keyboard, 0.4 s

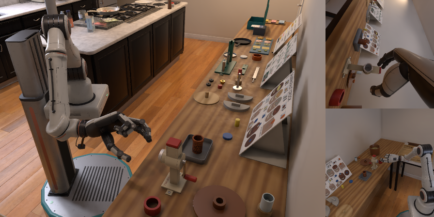R -95 620 733, 75 28 -60, 66 -31 69, 83, tips 21 14 177, 34 118 179, 9 118 178, -14 58 93, -31 57 83. Base. Camera 789, 0 53 85, 100 0 0

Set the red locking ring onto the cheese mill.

> a7 r2 s29 i12 e10 j4 ring 0 -1 2
